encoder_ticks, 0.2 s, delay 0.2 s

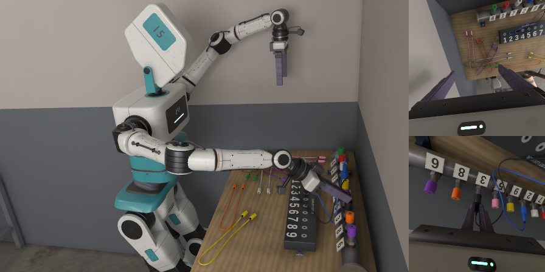R joints 94 34 -105 65 -100 29 23, 779 -208 970, 75 25 -61, -31 95 0, 13. L joints 141 28 -134 52 133 -106 13, 517 323 1216, 0 0 -100, 0 -100 0, 128. Torso joints 342. Base. Camera 746 -1303 1659, -33 86 -39, 94 31 -11
3115,2436,850,2783,912,2376,2315,13,3653,2364,525,2642,3558,836,2198,128,342,0,0,2048

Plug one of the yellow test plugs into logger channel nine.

3130,2458,844,2824,891,2391,2341,27,3654,2365,525,2645,3558,837,2199,128,342,0,0,2048
